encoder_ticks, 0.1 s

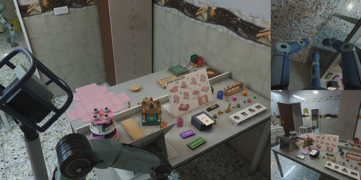R joints 0 6 119 0 50 -85, 382 1 271, -1 0 -100, 9 100 0, 36, tips 0 -26 147, 23 13 147, -22 13 147. Torso joints 308. Base. Camera 97 -524 1271, 30 77 -56, 92 -38 -4
2047,2113,3405,2050,2617,1085,36,0,-26,147,23,13,147,-22,13,147,308,0,0,2048

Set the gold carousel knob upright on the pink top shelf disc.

2048,2114,3405,2050,2617,1084,36,0,-26,147,23,13,147,-23,13,147,308,24,-7,2059
